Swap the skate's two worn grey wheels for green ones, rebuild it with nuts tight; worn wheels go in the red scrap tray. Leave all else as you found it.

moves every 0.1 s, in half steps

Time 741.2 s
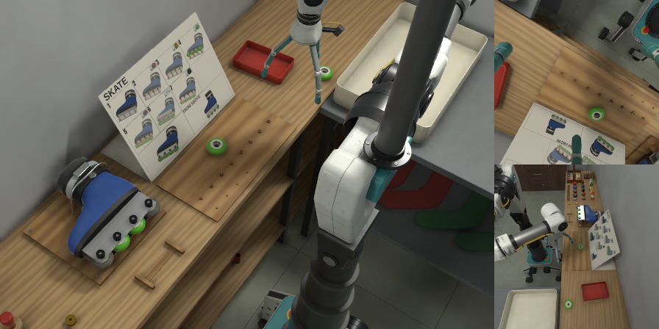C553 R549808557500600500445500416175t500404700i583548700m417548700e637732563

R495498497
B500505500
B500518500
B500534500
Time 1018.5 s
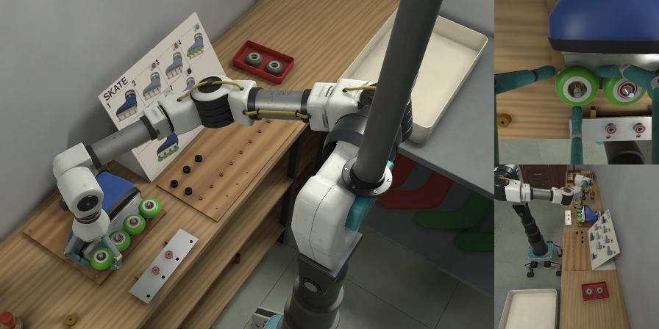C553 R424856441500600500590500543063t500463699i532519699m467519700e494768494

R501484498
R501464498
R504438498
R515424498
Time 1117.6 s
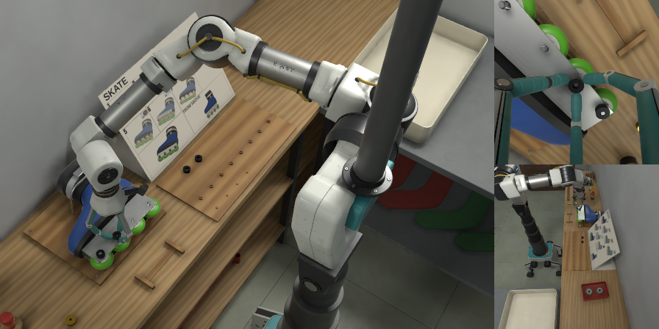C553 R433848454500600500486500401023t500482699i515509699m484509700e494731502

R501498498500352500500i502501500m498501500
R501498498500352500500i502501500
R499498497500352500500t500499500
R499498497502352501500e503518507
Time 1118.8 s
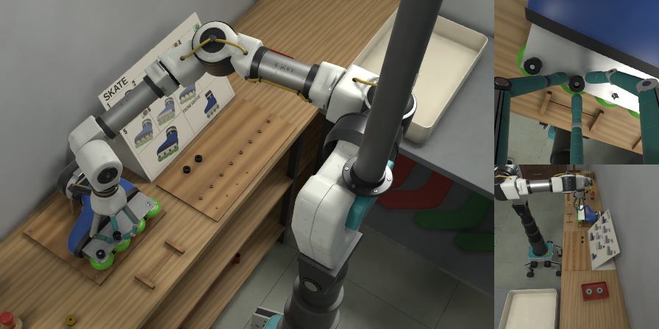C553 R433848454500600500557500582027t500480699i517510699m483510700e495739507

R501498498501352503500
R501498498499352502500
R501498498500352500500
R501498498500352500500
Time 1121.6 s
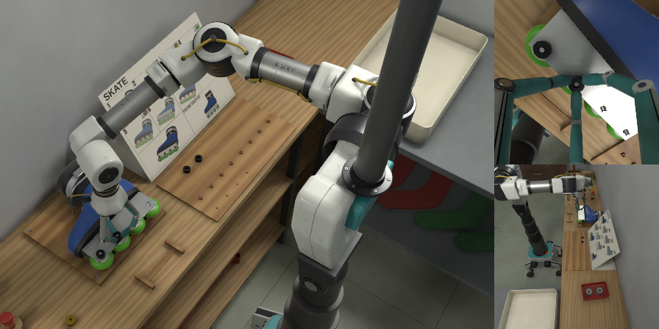C553 R433848454500600500539500592016t500485698i512508699m488507699e496741508

R502498497500648500500
R502498497500648500500e495488492
R499498497500648500500
R499498497500648500500
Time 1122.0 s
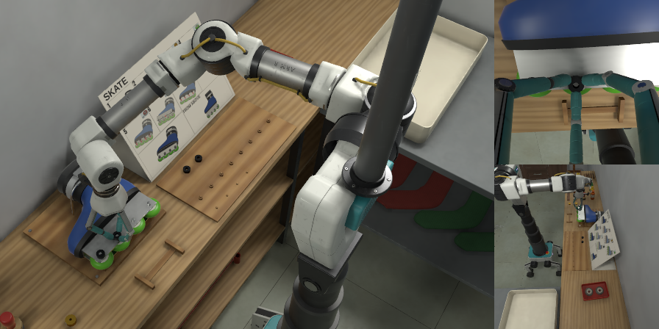C553 R433848454500600500596500528016t500485699i512508699m487506699e495739507

R499498497500648500500
R501498498500650500500
R501498498500650500500e495482490
R501498498500650500500
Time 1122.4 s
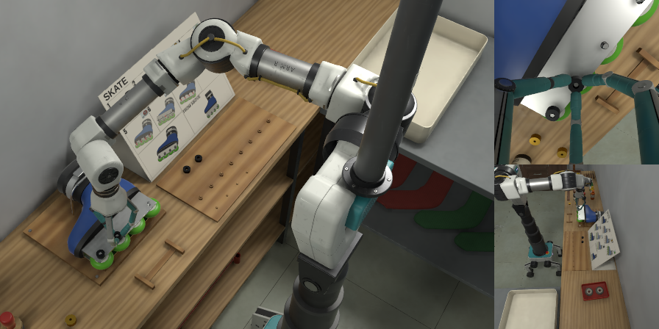C553 R433849454500600500582500442016t500485698i511508699m487506700e495736505

R499498497500648500500
R501498498500648500500
R501498498500648500500
R501498498500648500500t500508498i491494497m510492496
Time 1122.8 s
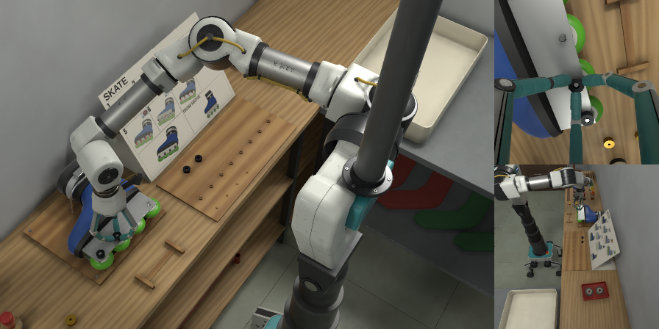C553 R433849454500600500507500400016t500486698i511508699m487507700e494733504

R501498498500648500500t500502499i497498499m503497499
R501498498500632500500t500499500i501500500m499500500
R501498498500550500500t500499500i501501500m499500500
R501498498500456500500t500498500i501501500m499500500
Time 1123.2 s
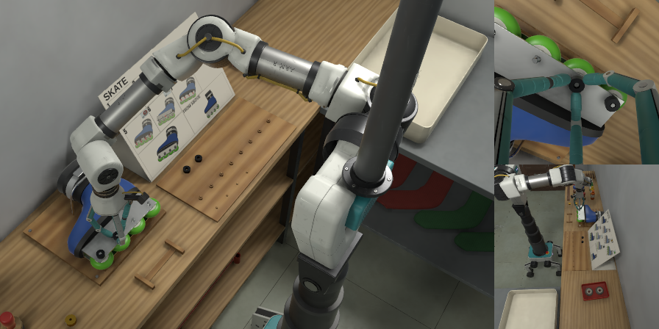C553 R433848454500600500450500413020t500484699i513509699m485508700e494730502

R501498498500384500500t500497500i501501500m498501500e504518512
R501498498500358500500
R502498497500352500500t500501500
R500498496500352500500t500501500i502501499m499501499
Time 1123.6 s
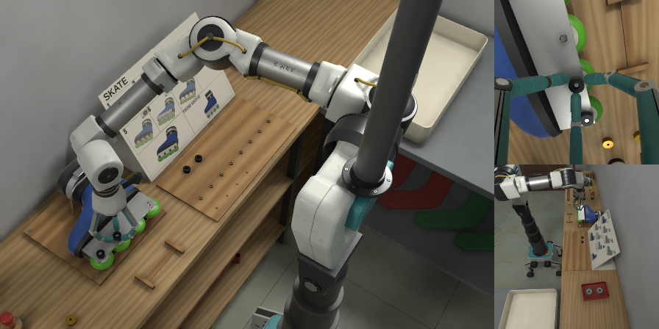C553 R433848454500600499530500405023t500482699i514510699m483509700e494733504

R500498496502352501500t500499501i502500500
R499498497502352501500i502500500
R501500498502352501500m500501500e503518507
R501498498500352500500t500499500i501500500
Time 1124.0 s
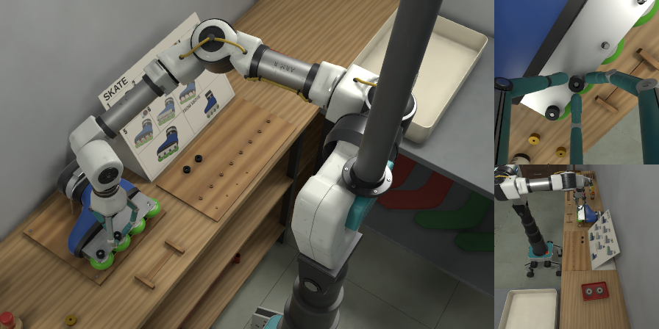C553 R433848454500600500593500463026t500481700i516510699m483510699e495737506

R501498498500352500500
R502498497500352500500
R499498497502350501500
R499498497502350501500e500510500
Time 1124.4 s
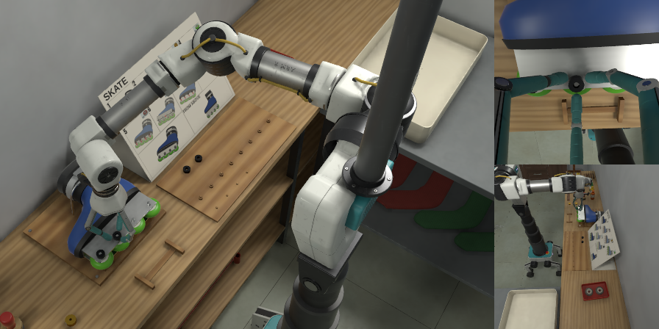C553 R433848454500600500587500550027t500480699i517510699m483510699e496739507

R501500498502352501500
R502498497500352500500
R502498497500352500500
R499498497500352500500
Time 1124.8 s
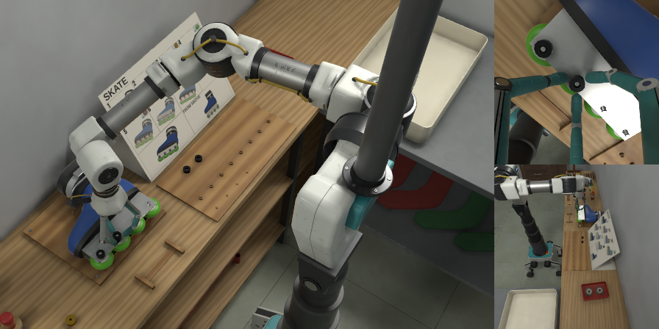C553 R433848454500600500516500599027t500480699i517510699m483510699e496741507

R501498498500352500500
R501498498500352500500
R501498498500352500500
R501500498500352500500e500506500
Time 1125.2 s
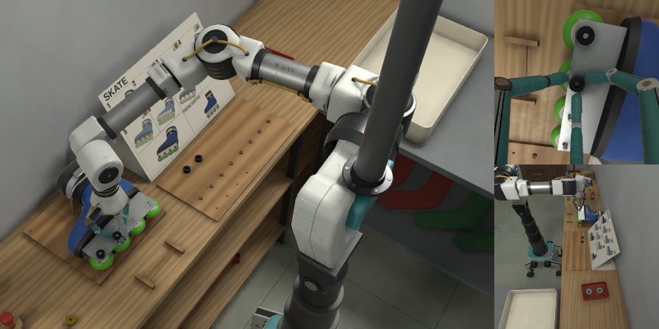C553 R433849454500600500433500575027t500480699i517510699m483510699e496743508

R500498496500352500500
R500498496500350500500t500503500i498499500m502499500
R500498496500350500500t500505500i496498500m504498500
R501498498502360501500t500505500i496498500
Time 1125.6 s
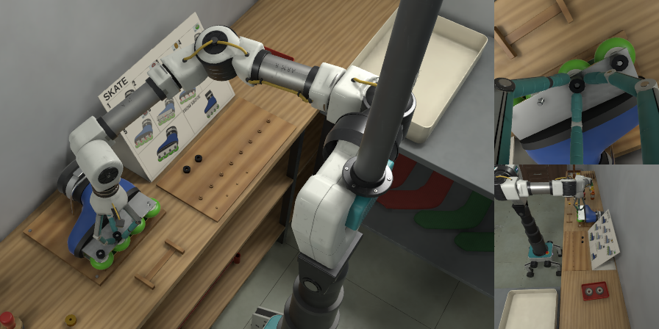C553 R433848454500600500400500495020t500484700i514509699m485509699e497744508

R501498498502402501500t500505500i496498500m503498500
R499498497500448500500t500501500i500499500m499500500
Rt500504498i495496498m505497498
Rt500508497i490492496m511495496
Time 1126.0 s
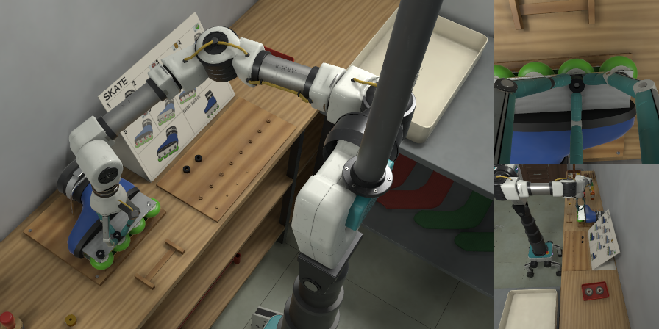C553 R433849454500600500407500463018t500485699i513509699m486508699e497745509

Rt500511496i486491494m514492495
R502498497502510501500
R502498497502550501500i488491495m512493496
R502498497500598500500
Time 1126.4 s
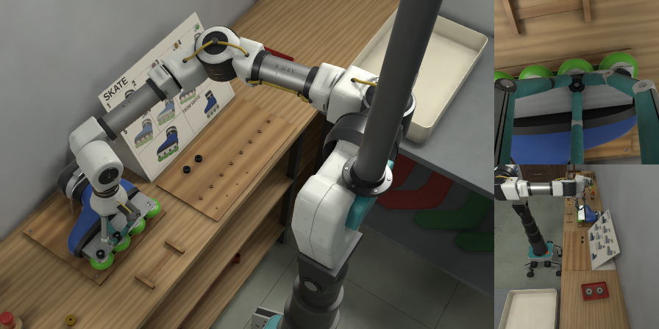C553 R433849454500600500403500478016t500486699i513508699m488508699e497745509

R501498498500632500500e500496500
R501498498500644500500
R502498497500648500500i487492495m510491496
R502498497500648500500e498488496
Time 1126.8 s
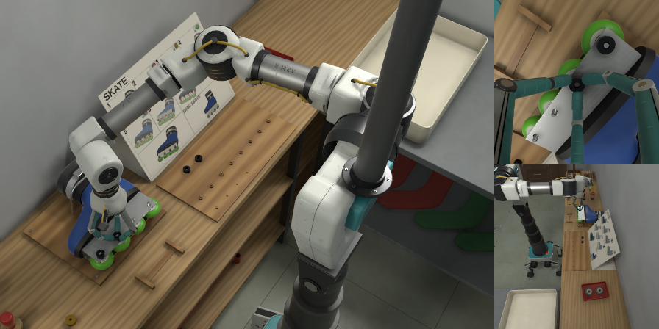C553 R433849454500600500419500559016t500486699i513507699m488508699e496744508

R501498498500648500500
R501498498500648500500
R501498498500648500500
R501498498500650500500
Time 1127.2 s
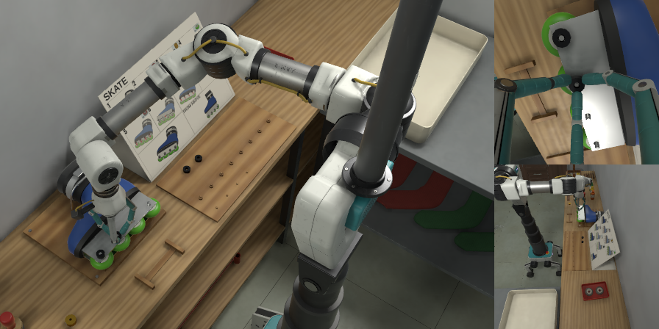C553 R433849454500600500495500600016t500486699i513507699m488508699e496742508

R501498498500650500500m509490496
R501498498500650500500
R501498498500648500500e495484492
R501498498500648500500
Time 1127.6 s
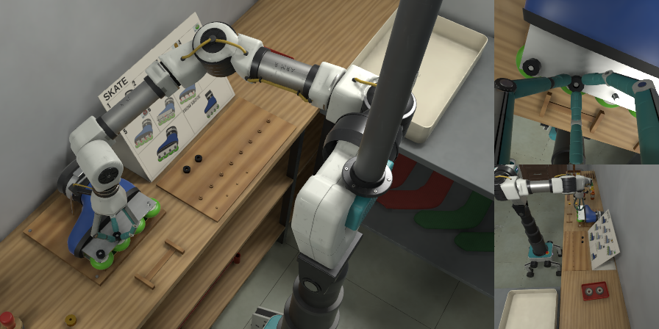C553 R433849454500600500575500566016t500485699i512507699m487507699e496741507

R500498496500648500500
R502498497500648500500
R502498497500648500500
R501498498500648500500
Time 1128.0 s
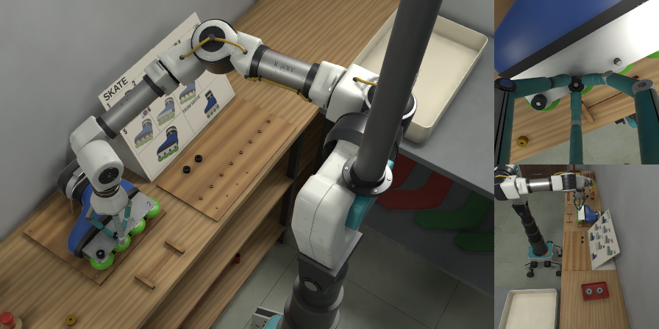C553 R433849454500600500599500484016t500485699i512507699m487507699e495738506

R499498497501650498500
R499498497500650500500
R501498498500648500500
R501498498500648500500e496480491
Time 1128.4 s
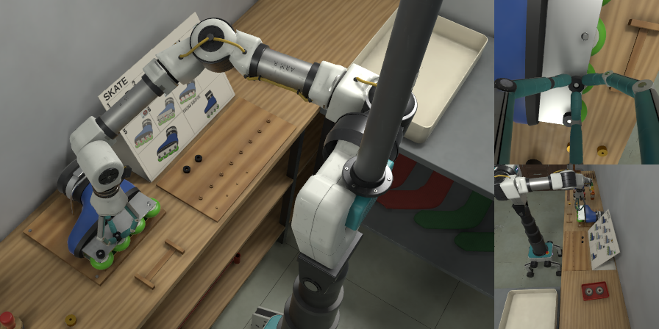C553 R433849454499600500549500413016t500486699i512507699m487507699e495735505

R501498498500648500500
R501498498500650500500t500508498i491494497m508493497
R501498498500648500500t500503499i497498499m503498499
R501498498498632499500t500499500i501500500m499500500
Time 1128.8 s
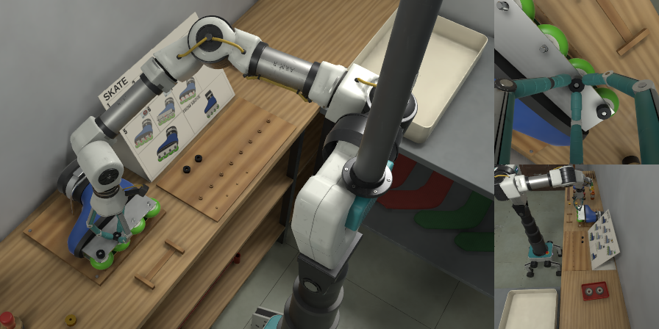C553 R433849454499600500463500407018t500485699i513508699m487508699e494731503

R501498498498550499500t500498500i501500500m499500500
R501498498500456500500t500498500i501501500m498500500
R501498498500384500500t500498500i502501500
R501498498502358501500t500498500m499501500
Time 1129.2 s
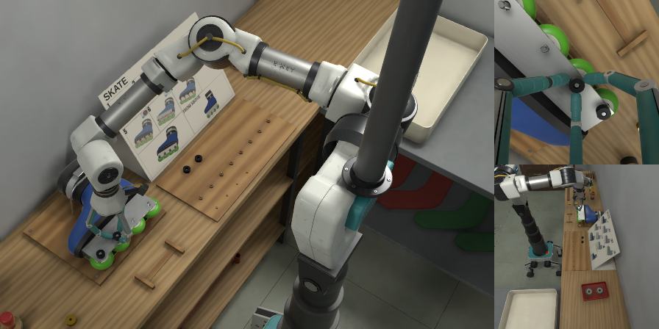C553 R433849454500600499486499401022t500482699i515509699m484508699e494732503

R500498496500352500500
R500498496502352501500t500499500i501501500m499501500
R499498497502352501500t500499500i501501500m499501500e500520504
R501498498502352501500
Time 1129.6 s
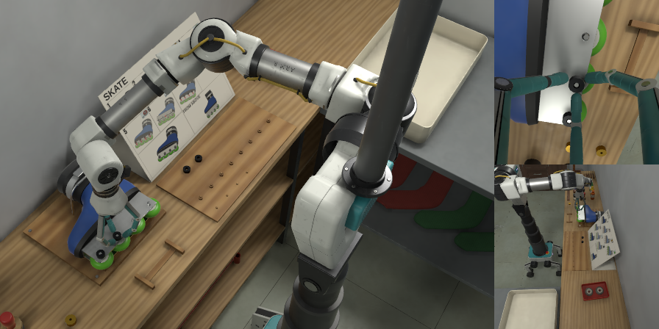C553 R433849454500600500568500427026t500481699i516510699m483509699e495736505

R501498498502352501500
R502498497500352500500
R502500497500350500500
R500498496500350500500e502514504
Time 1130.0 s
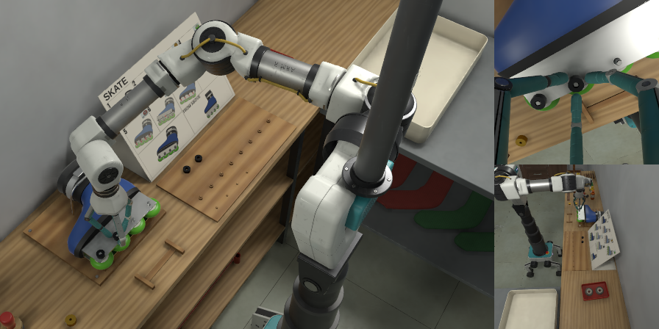C553 R433849454500600499600500507026t500481699i517510699m483509699e495739507

R499498497502352501500
R501498498502352501500
R502500497500352500500
R501500498500352500500
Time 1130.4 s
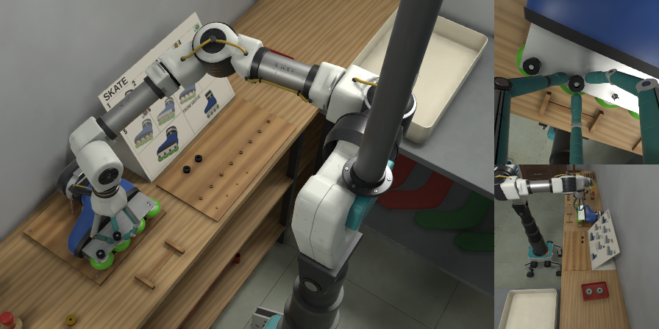C553 R433849454500600500557500582026t500481699i517510699m483509699e496740507

R499498497500352500500
R501498498502352501500
R501498498500352500500
R501498498500352500500e502508504
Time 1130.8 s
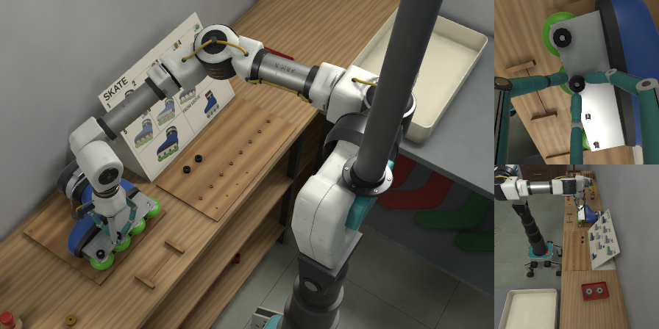C553 R433849454500600500472500596026t500481699i517510699m483509699e496743508

R501498498500352500500
R499498497500350500500
R500498496500350500500
R500498496500352500500t500502500i498499500m502499500
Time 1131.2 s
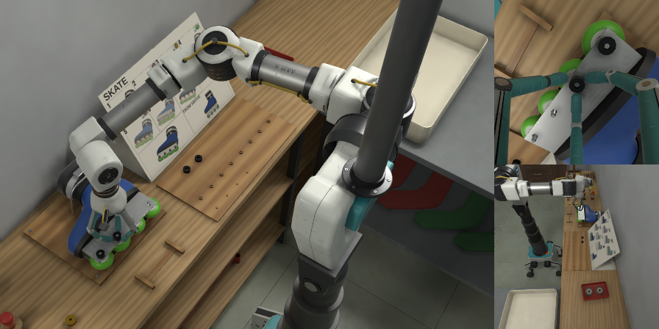C553 R433849454500600500408500538026t500481699i517510699m483509699e496744508

R501498498500352500500t500504500i496497500m504498500e502504501
R501498498502360501500t500504500m504498500
R501498498502400501500t500504500i496498500m504498500
R502498497500448500500t500504500i500500499m501500500
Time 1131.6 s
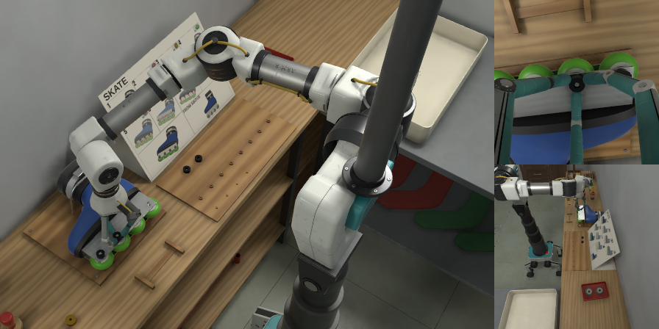C553 R433849454500600500406500466019t500485699i513509700m486508700e497745509

Rt500501500i497497499m503498499
Rt500505498i492493497m509495497
Rt500509496i486490495m515492494
R500500496500508500500t500510496i486490494m516492493
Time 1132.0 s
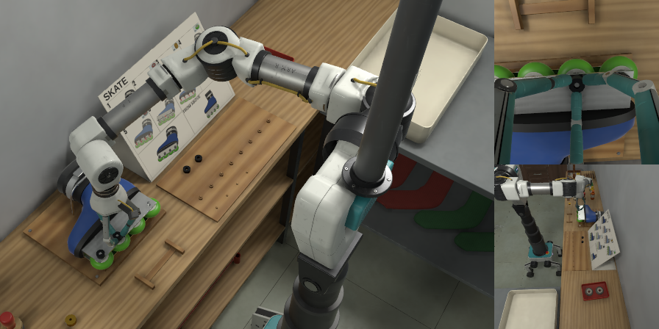C553 R433849454500600500407500463016t500486699i512508699m487507699e497745509

R502498497500550500500m515492494
R502498497500598500500i487491495
R502498497500632500500m513491495
R502498497500644500500
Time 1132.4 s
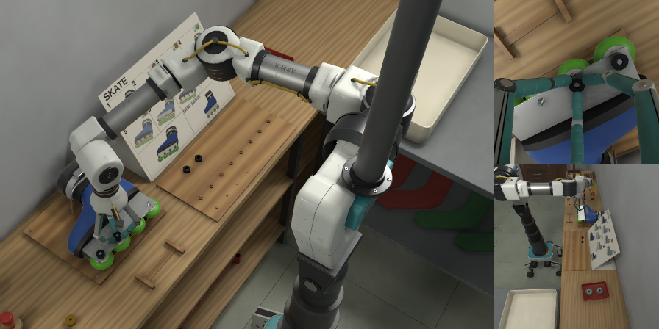C553 R433849454500600500402500518016t500486699i513507699m488508699e497745509

R502498497500648500500
R501498498500648500500e496492495
R499498497500648500500
R499498497500648500500
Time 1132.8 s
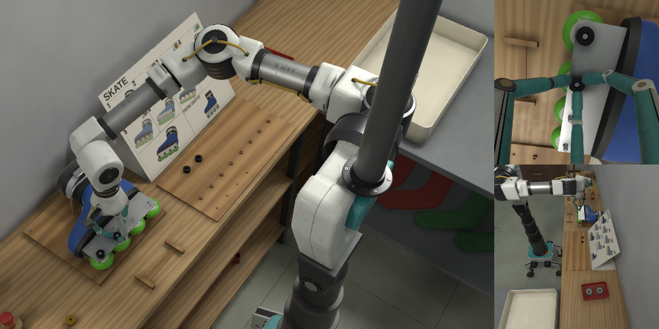C553 R433849454500600500452500588016t500486699i513507699m488508699e496743508

R499500497500650500500i485493495m512490495
R501498498500650500500
R501498498500650500500e498490496
R501498498500648500500
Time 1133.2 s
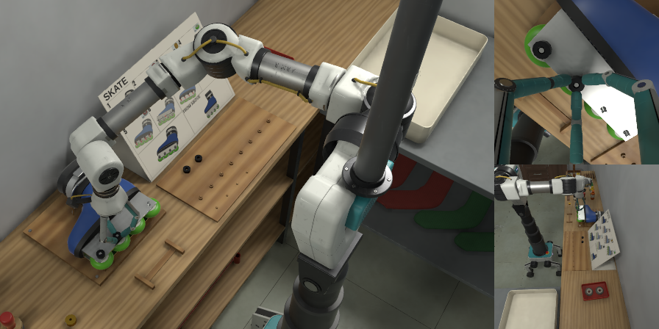C553 R433849454500600500539500592016t500486699i512507699m488507699e496742508

R502500497500648500500
R501500498500648500500
R501500498500648500500e495490492
R501500498500648500500
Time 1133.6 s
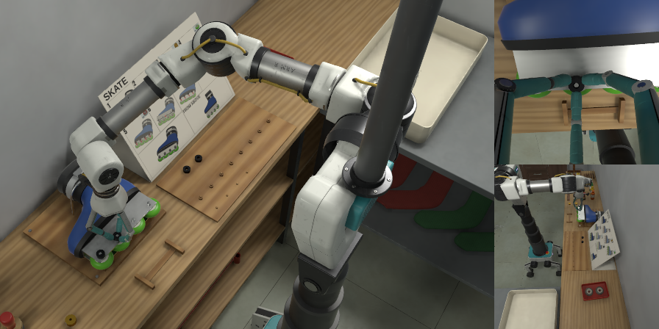C553 R433849454500600500596500528016t500485699i512507699m487507699e496740507

R501500498500648500500
R499500497500650500500i488493495
R501500498500650500500e495484490
R501500498500650500500
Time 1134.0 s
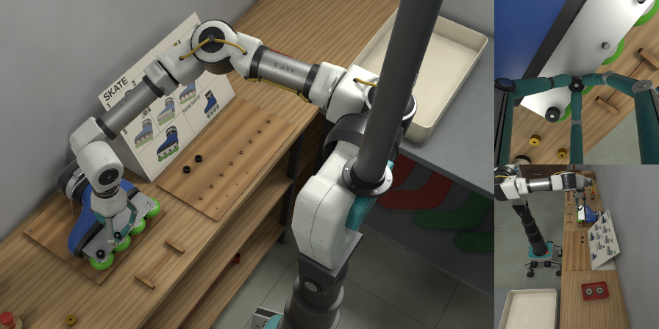C553 R433849454500600500582500442016t500486699i512507699m487507699e495737505

R501500498500648500500
R501500498498648499500
R501500498498648499500
R501500498500648500500t500507498i491494497m510493496
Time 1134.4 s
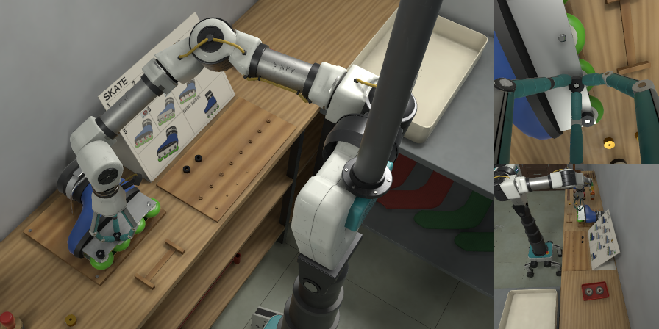C553 R433849454500600500507500400016t500486699i512508699m487507699e494734504

R501500498500648500500t500502499i497498499m503497499
R502500497500632500500t500499500i501500500m499500500
R501500498500550500500t500499500i501501500m499500500
R501500498500456500500t500498500i501501500m499500500
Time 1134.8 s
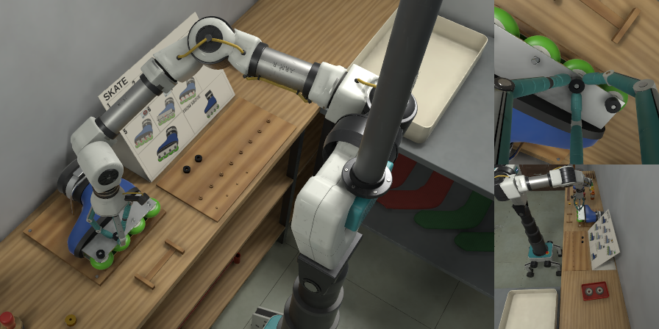C553 R433849454500600500450500413020t500484699i514508699m485508700e494732502

R501498498500384500500t500498500i502501500m499501500
R502498497500358500500m499501500
R502498497500352500500i501501500m498501500e505516508
R500498496502352501500i501501500m498501500
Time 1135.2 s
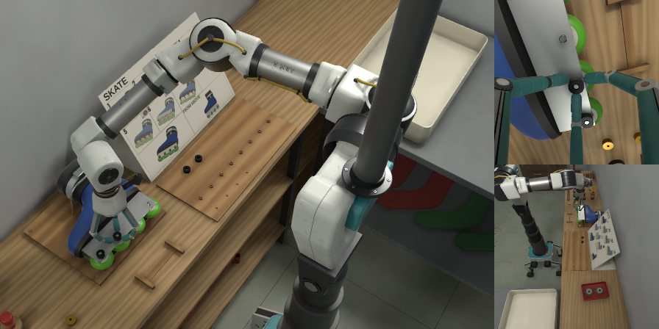C553 R433849454500600499530499405024t500482699i516509699m484509700e494735505

R499498497502352501500t500499501
R500498496502352501500i501500500
R501498498502352501500t500499500i501500500
R499498497500352500500t500499500
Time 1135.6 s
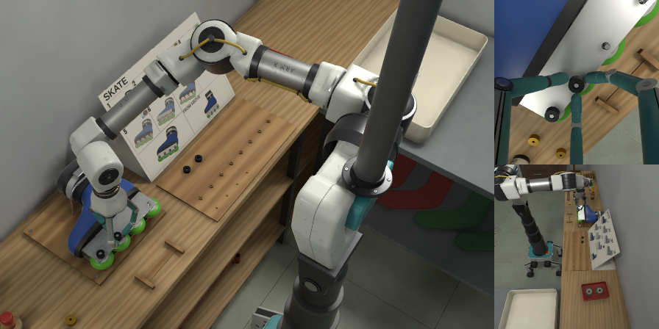C553 R433849454500600500593500463026t500481699i517510699m483510700e495737506

R501498498500352500500
R501498498500352500500
R501498498502352501500
R502498497502350501500e500508500
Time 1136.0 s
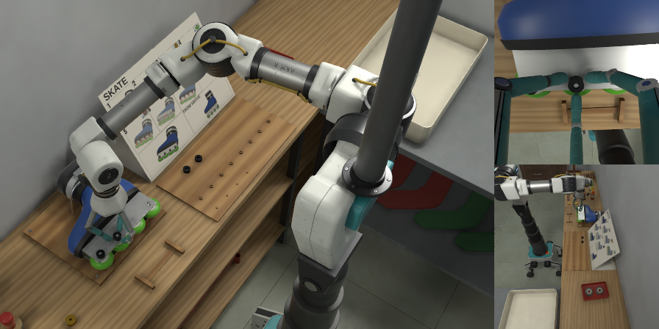C553 R433849454500600500587500549027t500480699i517510699m483510700e496740507

R500498496502350501500
R499498497500352500500
R499500497500352500500
R500498500500352500500
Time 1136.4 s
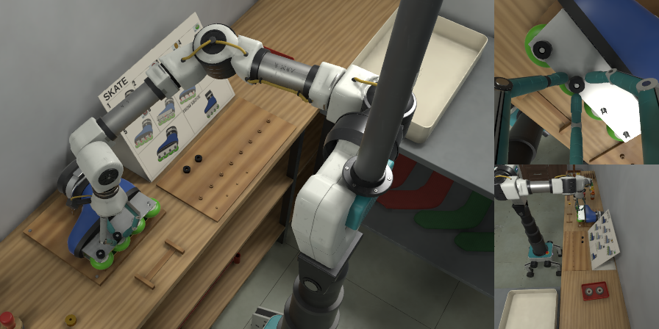C553 R433849454500600500516500599027t500480699i517510699m483510700e496742507

R501498498500352500500
R502498497500352500500
R500498496500352500500
R501498498500352500500
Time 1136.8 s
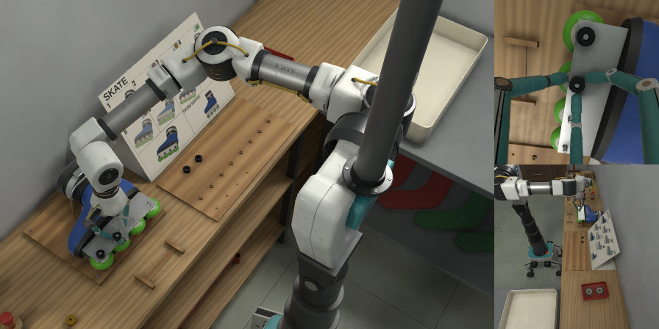C553 R433849454500600500433500575027t500480699i517510699m483510700e496744508

R501498498500352500500
R501498498502350501500t500503500i498499500m503499500e498506499
R502500497502350501500t500505500i496498500m505498500
R500498496500360500500t500505500i496498500m505498500
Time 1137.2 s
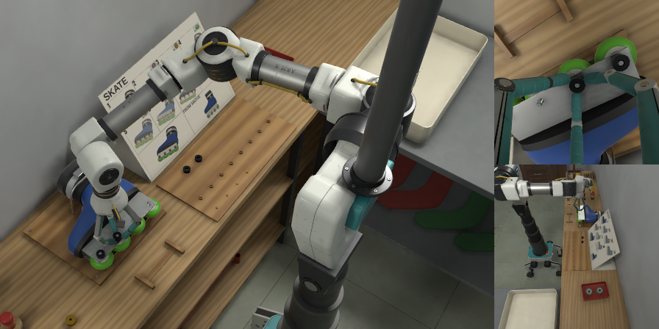C553 R433849454500600500400500495020t500484700i515509699m486508700e497745509

R500498496500402500500t500505500i496498500m505497500
R499498497500448500500t500499500i500499500m501500500
Rt500504499i495496498m507498498
Rt500508497i490493496m512496496
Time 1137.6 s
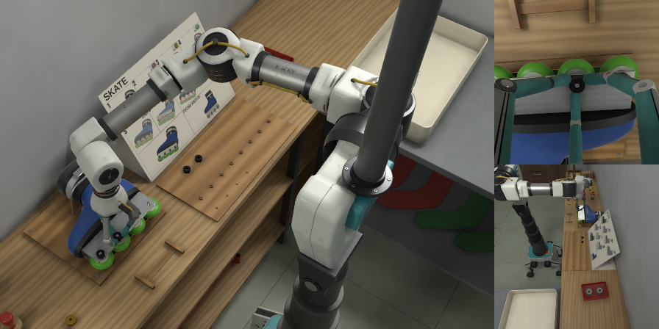C553 R433849454500600500407500462018t500485700i513508700m486506700e497746509

Rm511495496
R502498497500508500500m511495496
R502498497500546500500
R500500496500590500500m511496496
